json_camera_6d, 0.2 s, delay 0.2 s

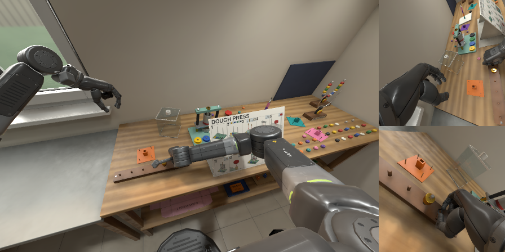R -80 196 683, -1 74 68, -35 -64 69, 3, tips 18 33 106, 18 58 107, 6 44 71, -10 40 63, -21 39 57. L -323 -79 527, 0 74 68, -64 52 -56, 27, tips 15 -26 125, 24 -68 125, 6 -68 125, -10 -40 66, -21 -39 59. Base. Head -15 42. Camera 632, 0 -74 -68
{"right": {"position": [-0.080, 0.196, 0.683], "rotation": [-0.938, 0.230, -0.260, -0.347, -0.635, 0.690], "gripper": 0.003, "thumb": [0.018, 0.033, 0.106], "index": [0.018, 0.058, 0.107], "middle": [0.006, 0.044, 0.071], "ring": [-0.010, 0.040, 0.063], "little": [-0.021, 0.039, 0.057]}, "left": {"position": [-0.323, -0.079, 0.527], "rotation": [0.768, 0.433, -0.472, -0.640, 0.520, -0.565], "gripper": 0.027, "thumb": [0.015, -0.026, 0.125], "index": [0.024, -0.068, 0.125], "middle": [0.006, -0.068, 0.125], "ring": [-0.010, -0.040, 0.066], "little": [-0.021, -0.039, 0.059]}, "base": [0.000, 0.000, 0.000], "head": [-0.261, 0.734]}

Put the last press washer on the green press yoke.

{"right": {"position": [-0.080, 0.184, 0.672], "rotation": [-0.938, 0.231, -0.259, -0.347, -0.635, 0.691], "gripper": 0.000, "thumb": [0.018, 0.037, 0.105], "index": [0.019, 0.054, 0.106], "middle": [0.006, 0.044, 0.066], "ring": [-0.010, 0.041, 0.058], "little": [-0.021, 0.041, 0.053]}, "left": {"position": [-0.323, -0.079, 0.527], "rotation": [0.768, 0.433, -0.472, -0.640, 0.520, -0.566], "gripper": 0.027, "thumb": [0.015, -0.026, 0.125], "index": [0.024, -0.067, 0.125], "middle": [0.006, -0.068, 0.125], "ring": [-0.010, -0.040, 0.066], "little": [-0.022, -0.039, 0.059]}, "base": [0.000, 0.000, 0.000], "head": [-0.261, 0.734]}
